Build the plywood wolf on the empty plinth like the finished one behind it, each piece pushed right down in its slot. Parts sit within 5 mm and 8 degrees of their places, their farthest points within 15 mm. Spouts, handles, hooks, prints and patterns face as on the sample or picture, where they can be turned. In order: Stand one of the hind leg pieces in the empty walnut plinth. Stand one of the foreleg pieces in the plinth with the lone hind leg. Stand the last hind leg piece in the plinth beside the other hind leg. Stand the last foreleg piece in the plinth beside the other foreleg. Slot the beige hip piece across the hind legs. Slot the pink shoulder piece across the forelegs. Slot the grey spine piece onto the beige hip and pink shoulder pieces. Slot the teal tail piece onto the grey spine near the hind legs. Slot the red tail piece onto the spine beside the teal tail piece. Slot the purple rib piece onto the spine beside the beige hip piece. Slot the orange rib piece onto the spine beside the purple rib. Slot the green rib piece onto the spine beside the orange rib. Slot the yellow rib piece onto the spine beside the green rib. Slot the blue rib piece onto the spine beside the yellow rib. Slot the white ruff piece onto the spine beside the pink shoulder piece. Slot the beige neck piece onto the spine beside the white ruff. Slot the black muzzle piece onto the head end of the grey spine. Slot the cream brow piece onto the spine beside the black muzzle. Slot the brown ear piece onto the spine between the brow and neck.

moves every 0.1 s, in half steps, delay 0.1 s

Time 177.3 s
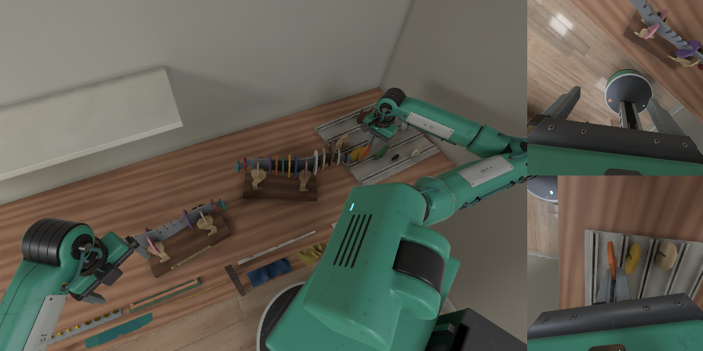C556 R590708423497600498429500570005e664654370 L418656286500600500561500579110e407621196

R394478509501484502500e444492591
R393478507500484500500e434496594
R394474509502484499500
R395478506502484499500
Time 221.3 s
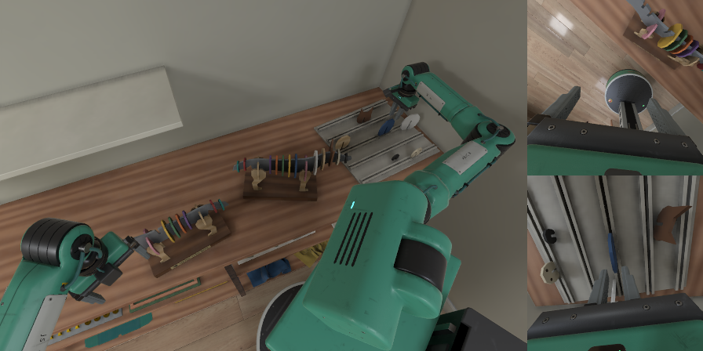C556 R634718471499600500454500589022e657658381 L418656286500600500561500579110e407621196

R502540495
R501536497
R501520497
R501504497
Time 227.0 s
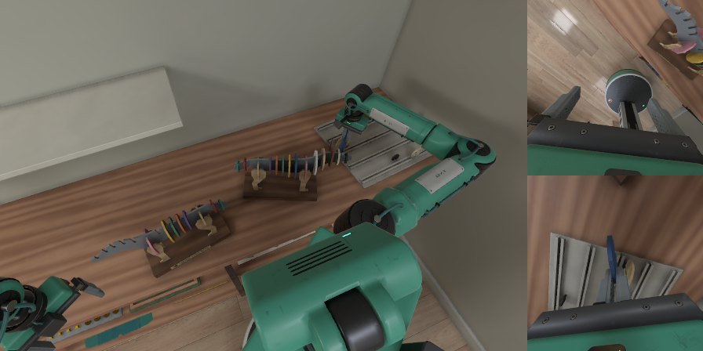C556 R574714435500600500419500559005e638659366 L397657263501600500556499583110e395622175

hold
hold
hold
hold
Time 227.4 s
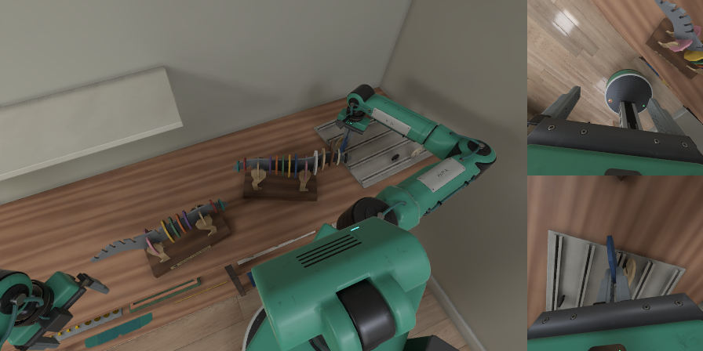C556 R577716437499600499420500559005e639659367 L401656266500600500556500583110e395622175

hold
hold
hold
hold
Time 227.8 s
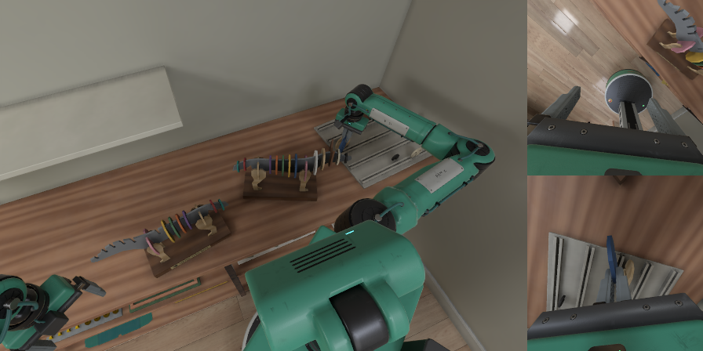C556 R576715436500600500419500559005e638659367 L399656265500600500556500583110e395622175

R486480496
R468464493
R446454490501498498500
R425448488501496498500
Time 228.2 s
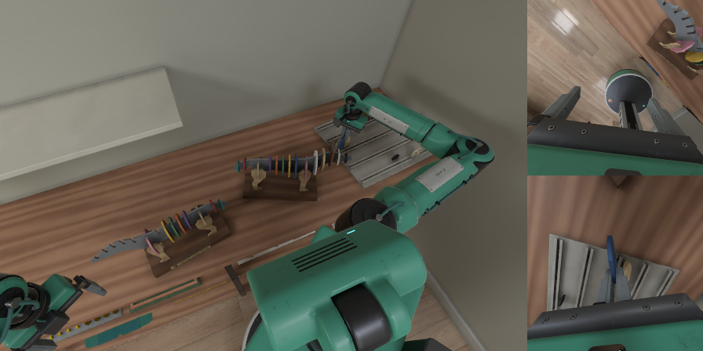C556 R573712436499600500420500559005e637658368 L399656265500600500556500583110e395622175

R411446488500496500500e460496553
R406448486500496500500
R404448485502494501500
R403452483502494501500
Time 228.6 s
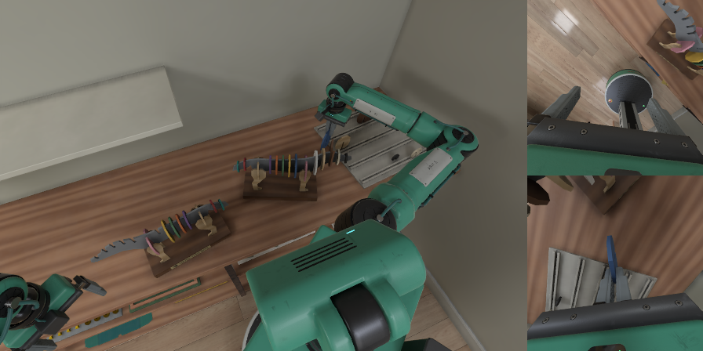C556 R554701433500600500418500557005e629656379 L399656265500600500556500583110e395622175

R403454478500492500500
R402454476500488500500
R403456472499486502500
R403460467497484501500
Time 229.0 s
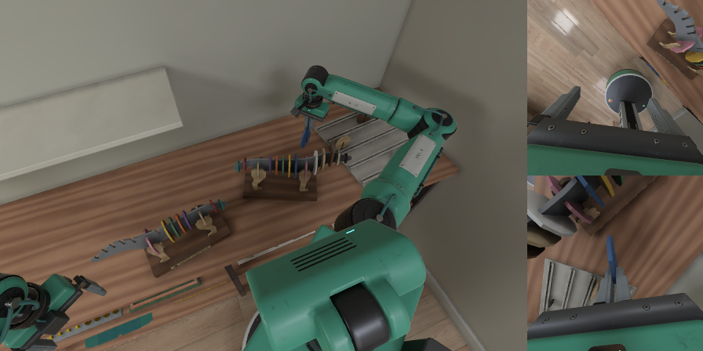C556 R533691430500600501414500551005e616652391 L399656265500600500556500583110e395622175

R405462464497480501500
R404464459497478503500
R404468455497474503500
R406470451495472502500e418470535
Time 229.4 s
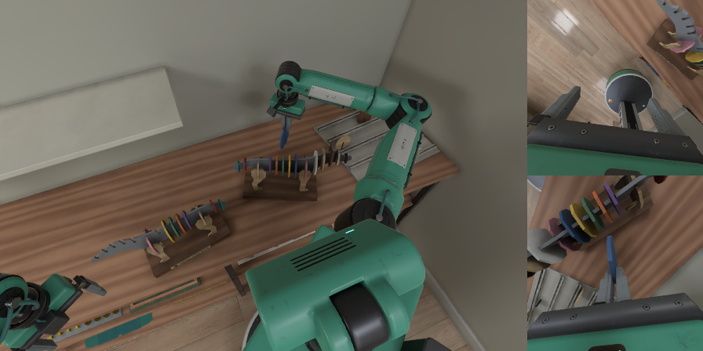C556 R511683422500600499408500538005e600647402 L399656265500600500556500583110e395622175

R408472446495472502500
R409472444495472502500
R410476440495472502500
R411478438497474501500
